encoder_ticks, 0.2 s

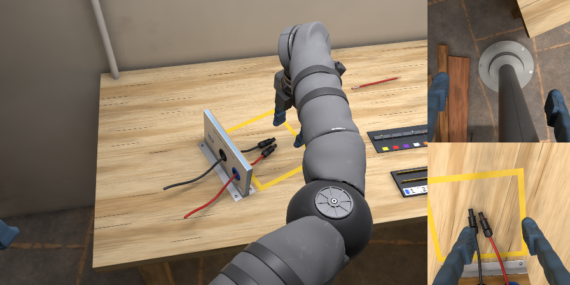R joints 97 56 -101 55 -120 103 -154, 616 -584 984, 5 -8 -100, -86 -51 0, 60. L joints 116 15 -86 114 -98 109 -142, 339 -26 1138, 0 0 -100, -44 -90 0, 124. Camera 96 -380 1638, 60 -3 -80, -4 -100 0
3156,2680,894,2672,683,3215,298,60,3363,2221,1072,3340,931,3290,429,124

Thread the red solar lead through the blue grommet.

3174,2675,887,2664,678,3237,284,60,3363,2221,1071,3340,931,3290,429,124
